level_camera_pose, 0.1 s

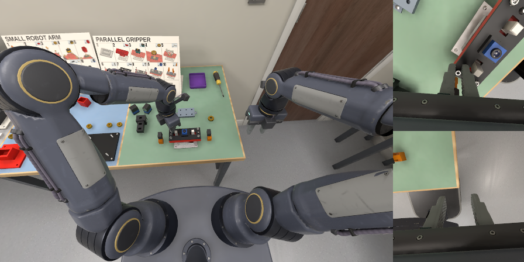R 221 499 313, 0 100 0, 100 0 8, 40. L -110 592 380, 0 100 0, 54 0 -84, 10. Base. Head -4 58. Camera 671, 0 85 53, 100 0 0
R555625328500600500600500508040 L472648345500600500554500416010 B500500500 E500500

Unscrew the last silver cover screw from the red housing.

L472648345500600500577500436006
